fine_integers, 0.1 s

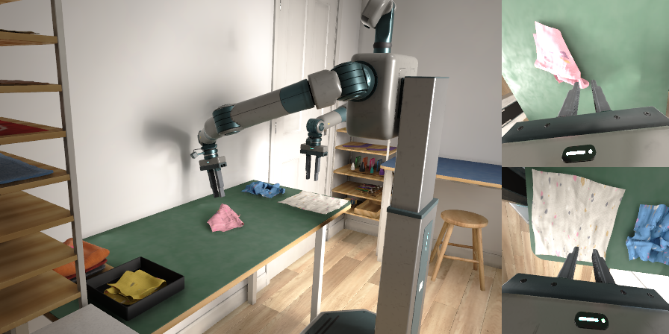R 426 -224 888, 0 1 -100, 100 2 0, 34. L 644 228 862, -28 0 -96, 96 -6 -28, 28. Base. Camera -464 1469 1396, 58 -78 -24, -80 -61 2
42622,-22384,88764,-21956,-22336,-92,3380,64411,22813,86165,-21397,-20080,2993,2828,0,0,0

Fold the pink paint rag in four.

42642,-22404,88771,-21959,-22336,-94,3380,63887,23678,87743,-22835,-19141,2413,2966,2,19,-1
